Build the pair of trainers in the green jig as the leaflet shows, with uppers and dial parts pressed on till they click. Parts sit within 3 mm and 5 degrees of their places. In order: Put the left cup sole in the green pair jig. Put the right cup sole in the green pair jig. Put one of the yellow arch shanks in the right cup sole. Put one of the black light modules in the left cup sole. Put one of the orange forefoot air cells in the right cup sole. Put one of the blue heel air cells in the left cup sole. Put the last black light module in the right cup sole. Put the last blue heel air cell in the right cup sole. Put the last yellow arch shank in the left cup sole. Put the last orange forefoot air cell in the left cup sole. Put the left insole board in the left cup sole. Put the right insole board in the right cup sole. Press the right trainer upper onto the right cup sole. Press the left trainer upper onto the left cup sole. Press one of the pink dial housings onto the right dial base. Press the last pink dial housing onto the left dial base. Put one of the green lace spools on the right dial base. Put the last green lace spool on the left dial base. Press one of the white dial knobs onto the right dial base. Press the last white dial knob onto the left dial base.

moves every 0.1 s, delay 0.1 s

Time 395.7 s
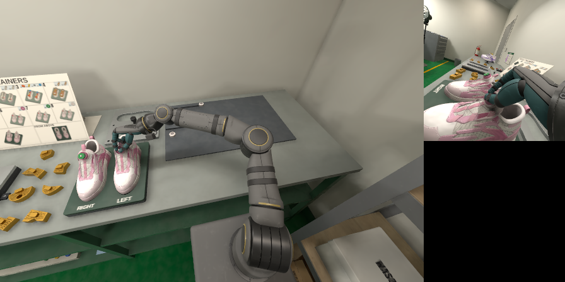C548 R419613337454578458411457516000t515530604i514545605m506537554e537594328 E488548

hold
hold
R501497499
R501494496
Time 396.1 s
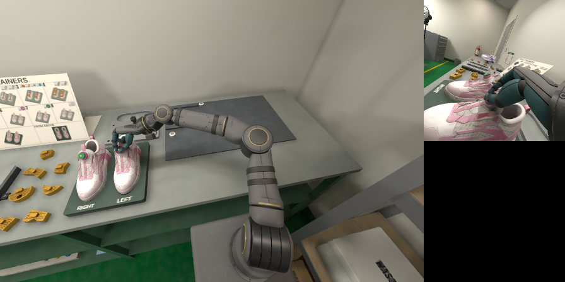C548 R419613337454578458411457516000t515530604i514545605m506537554e537594328 E488548

R502491494t499504499i501497499
R502490493
Rt499501500i500499500m500500501
Rt499502500
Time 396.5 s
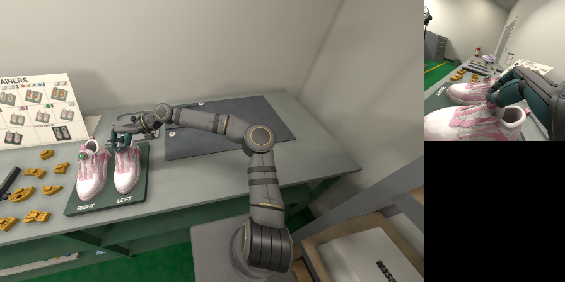C548 R420610335454578458411457516000t514532603i515543604m506537554e538592327 E488548

Rt498498501i499502501m499499508
Rt499502501i500499501
hold
R500499500498500499500t500504501
